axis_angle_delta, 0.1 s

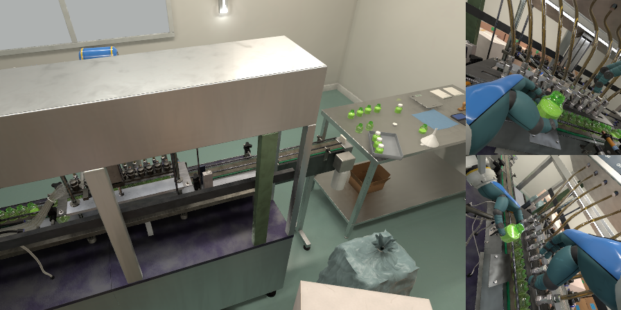R 510 -21 1177, 30 -6 -95, 69 70 18, 52, tips 15 13 124, 21 80 125, 4 80 125. L 512 99 1095, 30 -89 -34, -95 -31 -2, 42, tips 15 -16 124, 21 -73 125, 4 -73 125. Base. Camera 2046 168 2236, -73 25 -63, 32 95 0

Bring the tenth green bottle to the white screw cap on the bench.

right position: 0.3 -1.8 0.2; rotation: 0.80 -0.05 -0.59 5.1; gripper: 5.2; thumb: 0.0 0.0 0.0; index: 0.0 0.0 0.0; middle: 0.0 0.0 0.0
left position: 0.3 4.9 0.3; rotation: -0.09 0.04 1.00 6.0; gripper: 2.7; thumb: 0.3 -3.1 -0.8; index: -0.1 2.4 -0.7; middle: 0.0 0.8 -0.2
base: 0.0 0.0 0.0
